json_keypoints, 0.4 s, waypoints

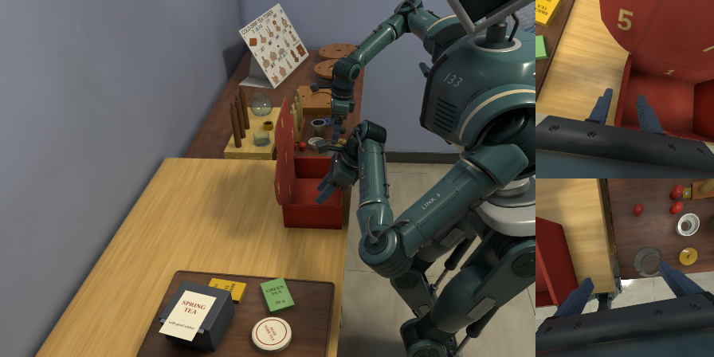R 354 -340 92, 20 -1 -98, -3 -100 1, 110. L 403 24 120, 56 -8 -82, -12 -99 1, 40. Base. Camera 404 1023 878, 11 -81 -57, -99 -6 -10
{"right": {"points": [330.1, -338.4, 209.9, 355.5, -275.0, 91.8, 351.9, -404.6, 92.7]}, "left": {"points": [335.8, 33.2, 218.8, 399.6, -6.0, 120.3, 406.6, 53.9, 119.5]}, "base": [0.0, 0.0, 0.000]}

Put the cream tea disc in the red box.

{"right": {"points": [339.8, -400.5, 168.7, 341.9, -335.3, 49.0, 342.9, -464.9, 48.6]}, "left": {"points": [335.4, 32.9, 219.2, 399.0, -5.9, 120.4, 405.9, 53.9, 119.7]}, "base": [0.0, 0.1, 0.000]}
